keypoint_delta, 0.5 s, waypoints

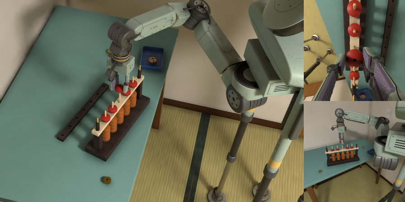R -24 1317 1216, 0 100 0, -88 0 47, 33. Base. Camera 2300, 5 75 66, 100 -7 0

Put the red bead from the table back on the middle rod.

R500515499496500503504499499 B500500500
